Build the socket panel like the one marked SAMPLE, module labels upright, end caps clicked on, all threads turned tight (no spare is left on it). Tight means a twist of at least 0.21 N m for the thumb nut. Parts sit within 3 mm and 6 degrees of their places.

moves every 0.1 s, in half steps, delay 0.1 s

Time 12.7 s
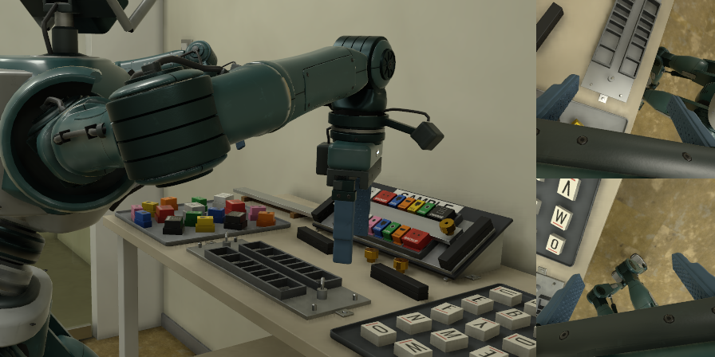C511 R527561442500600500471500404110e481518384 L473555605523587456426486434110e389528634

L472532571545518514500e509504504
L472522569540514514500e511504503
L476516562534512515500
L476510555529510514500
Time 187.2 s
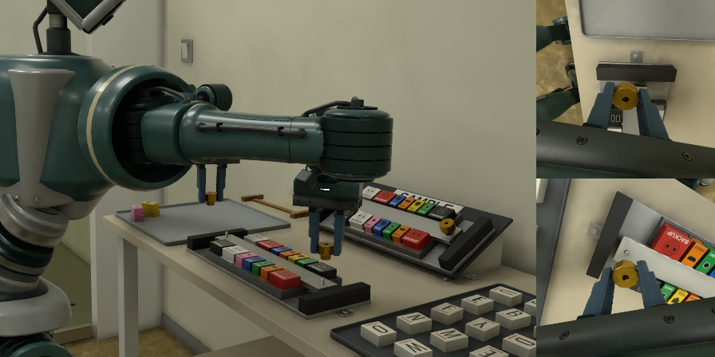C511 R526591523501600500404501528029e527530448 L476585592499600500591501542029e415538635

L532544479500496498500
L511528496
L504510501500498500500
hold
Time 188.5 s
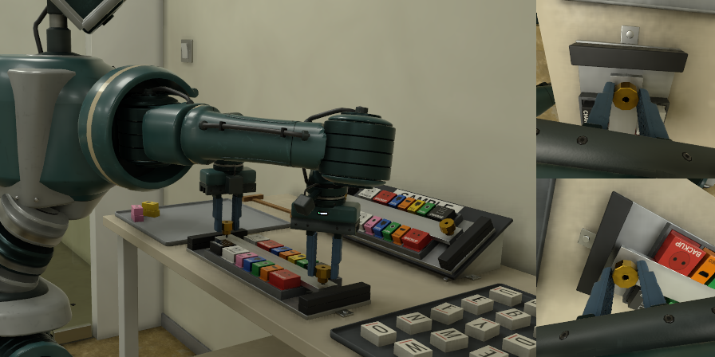C511 R526599523500600500404500528029e528532449 L480598590501600500590499544029e418544632

hold
hold
R500504500502544500500e500496500 L500500502500544502500
R500502500502590500500 L500500502500590502500
R500500500502612500500 L500500502500612502500
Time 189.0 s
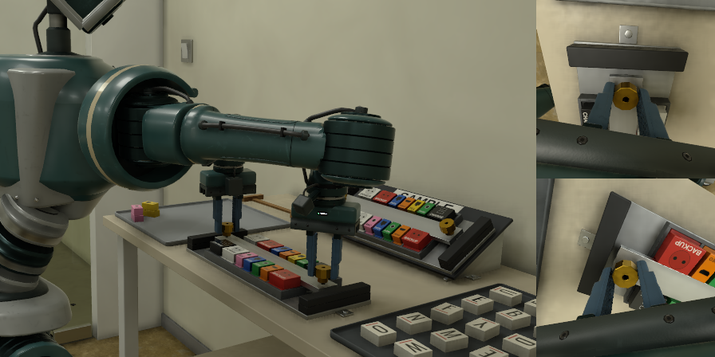C511 R526599523500600500412500547029e528531449 L480598590501600500597499525028e418543632

R500500502502614500500 L500500502500612502500
R500500502502614500500 L500500502500612502500
R500500502502614500500e500496500 L501500502500612502500e502496500
R500500502502614500500 L501500502500612502500
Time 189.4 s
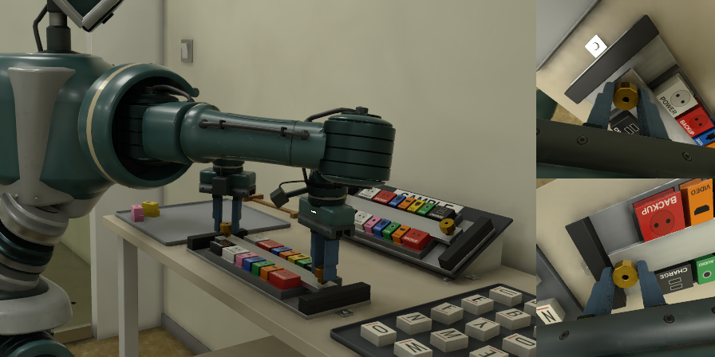C511 R526599523500600499473501596029e528531449 L480598590501600500586500448028e418541632

R500500502502612500500 L501500502500612500500
R500500502504614501500 L501500502500612500500
R500500502504614501500 L502500500500612500500
R500500502502614500500 L504500501500612500500
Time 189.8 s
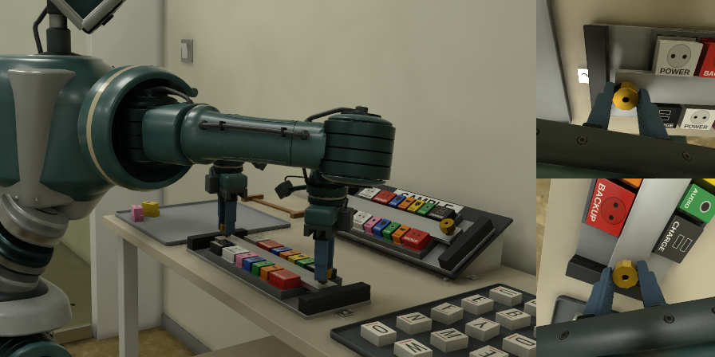C511 R526599522500600499551501586029e528532449 L480598590500600500523500403028e418540632

R500500502502614500500e502498500 L504500501498612500500
R500500502502614500500 L504500501498612501500
R501500502502614500500 L502500500498612501500
R501500502502614500500 L502500499498614500500
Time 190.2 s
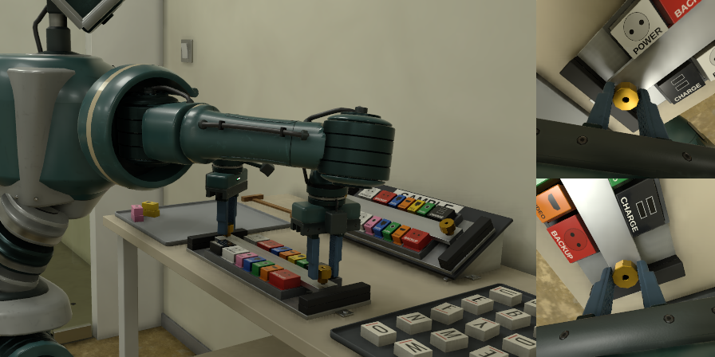C511 R526599522500600499597500523029e528532449 L480598590500600500447500415028e419539632

R501500502502614500500 L502500499498614500500
R501500502502612499500e502496500 L502500499498612501500
R501500502502614499500 L502500499498612501500
R501500502502614500500 L502500499498612501500
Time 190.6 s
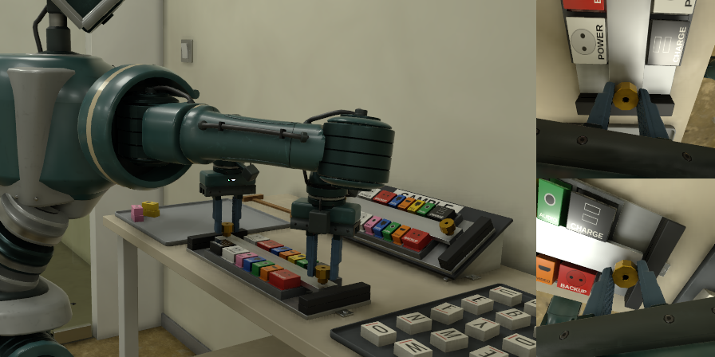C511 R526599522500600499584500446029e528532449 L480598590500600500402500479028e419537632

R501500502502614500500 L500500498498612501500
R501500502502614500500 L500500498498612501500
R501500502502614500500 L500500498500612502500
R501500502502614500500e502496500 L500500498500612502500
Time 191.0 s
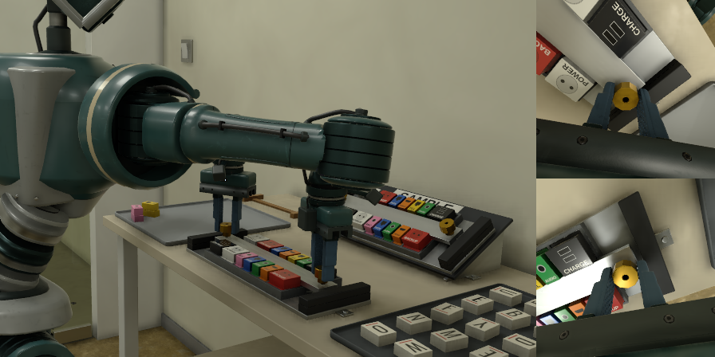C511 R526599523500600499518500402029e528532449 L480598590500600500417500556028e419537632

R501500502502614500500 L500500498500614502500
R501500502502612500500 L500500498500612502500
R501500502502614500500 L498500500498612501500
R502500500502614500500 L498500500498612501500
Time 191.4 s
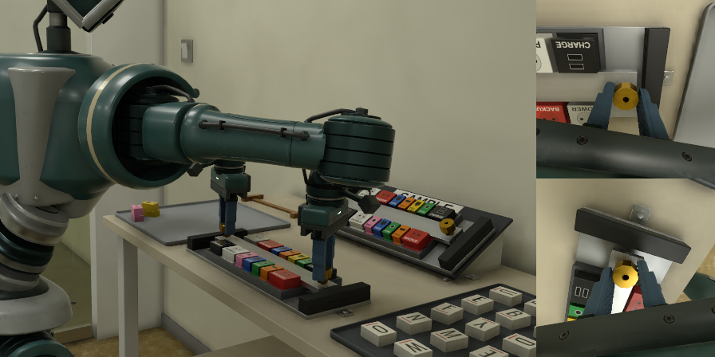C511 R526599523500600499442499419029e528532449 L480598590500600500482500598028e419536632

R502500500502606500500 L498500500498606500500
R502500500502568500500 L498500500500568500500
R502500500500528500500 L498500500500528502500
hold
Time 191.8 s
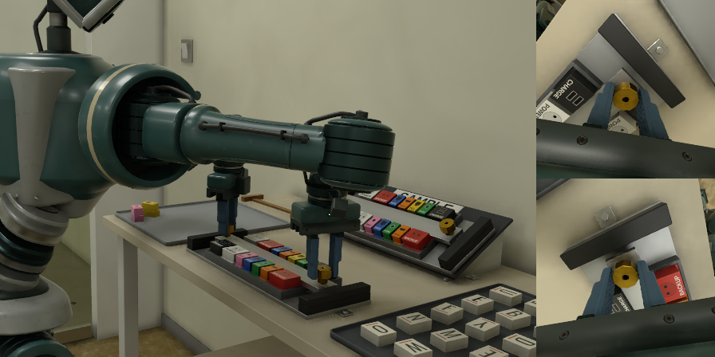C511 R526599523500600500406500466029e528533449 L480598590500600500540500591028e419535632

hold
R500500500500454498510e502494500 L498500500500452500510
R500500500500408498508 L498500500500408500509
R500500500500384500500 L500500500500384500500
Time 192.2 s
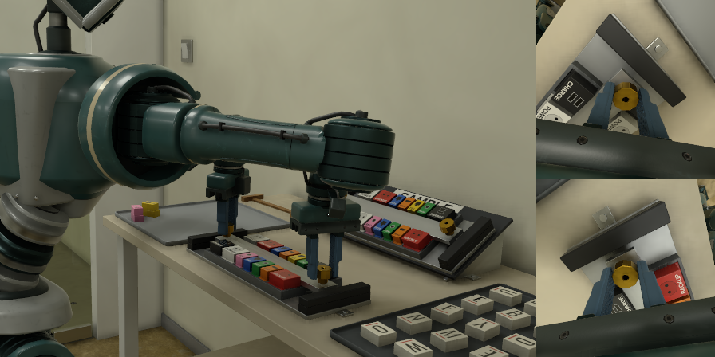C511 R526599523500600500414500449034e528532449 L480598590500600500522500598033e419536632

R500502500500384500500 L502500500500384500500
R500500500500384500500 L500502500502384500500
R500500500500384498500e498494500 L500500500502384500500e502496500
R500500498500384498500 L502500500500384500500
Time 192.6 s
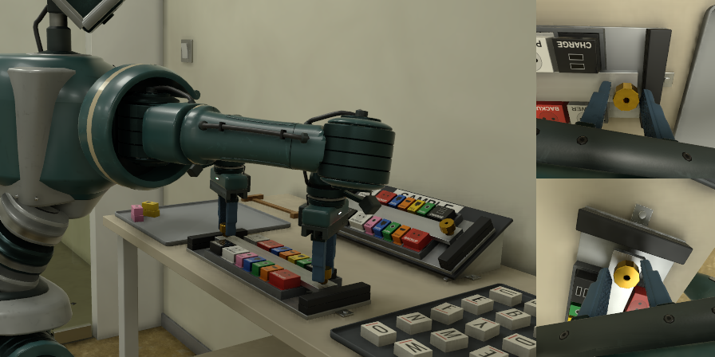C511 R526599523500600500480500402037e528532449 L480598590500600500443500582037e419536632

R500500500500386498500 L502498500500384498500
R500500500498384500500 L500500500500384500500
R500500500498384500500 L500500500502386500500
R500500500500384500500 L500500500502384500500
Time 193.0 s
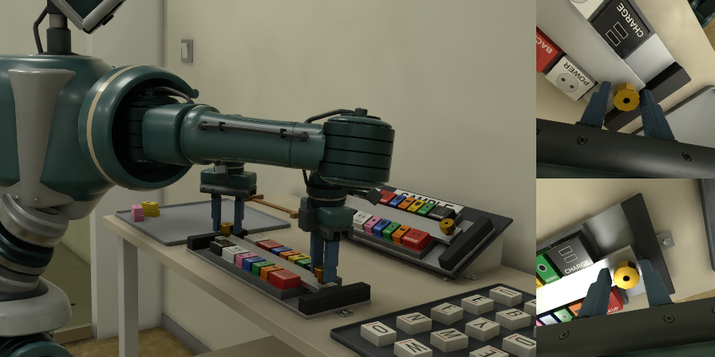C511 R526599523500600500558500419037e528532449 L480598590500600499401500514037e419537632

R500500500500386500500e500496498 L500500500502384499500
R500500500500386498500 L500500502500386498500
R502500500500384498500 L500500502500386498500
R500502500500384500500 L500502500500384500500
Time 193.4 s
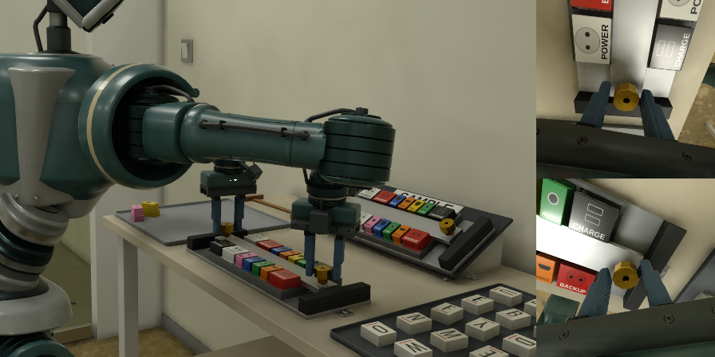C511 R526599523500600500599500487037e528532449 L481598590500600500422500437037e418538632

R500500500498384500500 L500500500502384500500
R500500500500384500500e501494502 L500500500502384500500e502504499
R500500500500384500500 L500500500502384499500
R502498500500386498500 L500500500500384498500
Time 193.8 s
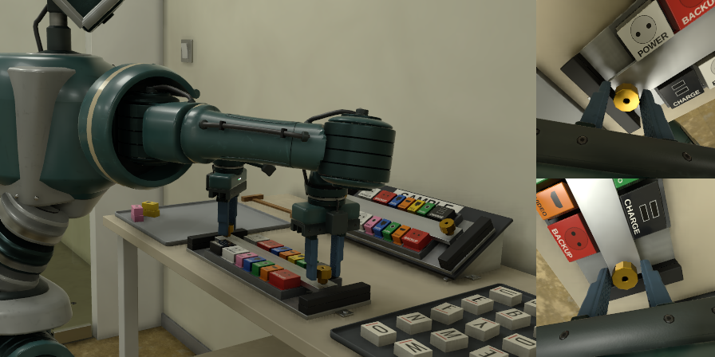C511 R526599523500600500577500564037e528531449 L480598590500600500493500400037e419540632

R500500500500386498500 L500500500500386500500
R500500500500384500500 L498500500500386500500
R500500500498384500500 L500500500502384500500
R500500500498384500500e501494502 L500500500502384500500e500506500
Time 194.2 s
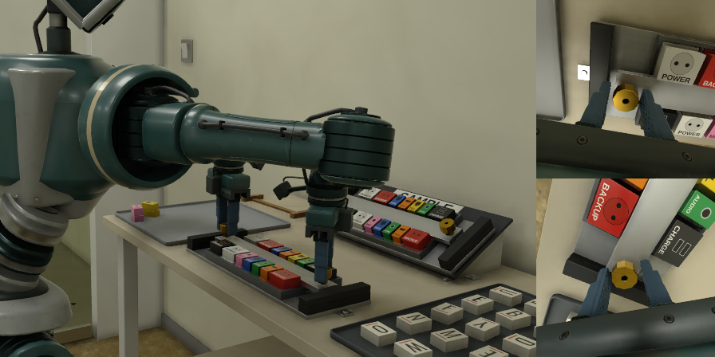C511 R526599523500600500506500600037e528532449 L480598590500600500568500427037e418542632

R500500500500384500500 L500500500502384500500
R500500500500384500500 L498500500502384500500
R498500500500384500500 L500500498500384498500
R498500500500384498500 L500500498500386498500
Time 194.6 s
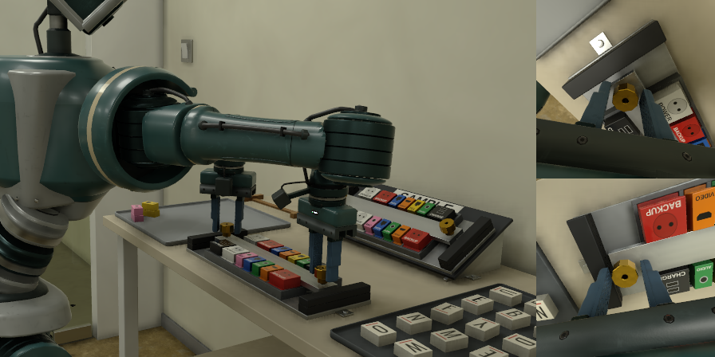C511 R526599523500600500431500572037e528531449 L480598590500600500600500501037e418543632

R500500500500400498485e498496500 L500500500500400500485
R500500500500476500500 L500500500500476500500
R502500500500560500500 L500500500500558500500
R500502500500606500500 L500502500500606500500
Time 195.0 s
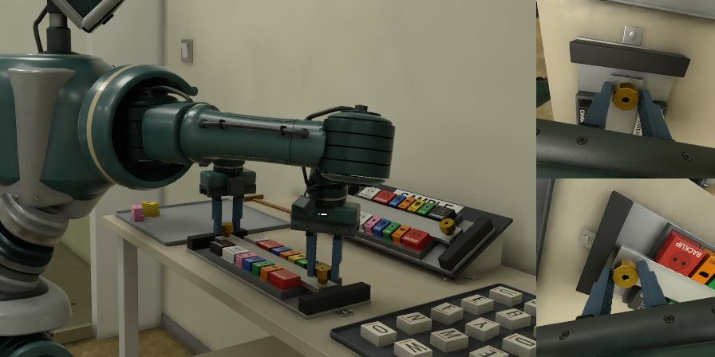C511 R526599523500600500408500539029e528531449 L480598590500600500592500540029e418544632

R500502500500614502500 L500502500500614502500
R500502500500616502492e501496502 L500502502500616502493e504494499
R500502502501616502500 L500502502500616502500
R500502502502616500500 L501502502500616502500
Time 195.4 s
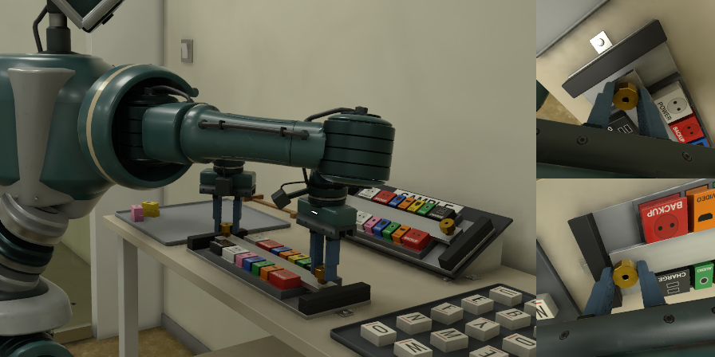C511 R526599523500600500465500594029e528531449 L480598590500600500592500461028e418542632

R500502502502616500500 L502502500498616500500
R500502502502616500500 L502502500498616500500
R500502502502616500500 L502502500498616500500
R500502502502616500500e502498500 L502502500498616500504
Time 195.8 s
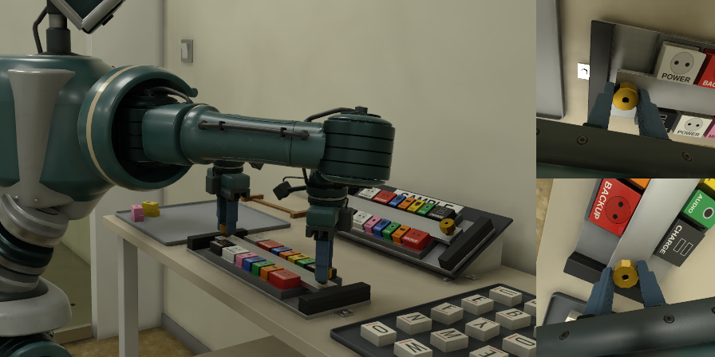C511 R526599522500600499545500590029e528532449 L480598590500600500534500406028e418541632

R500502502502616500500 L502502500498616500500
R500502502502616500500 L502502500498616500500
R499502504502616500500 L502502500498616501500
R501502504502614500500 L502502500498614501500
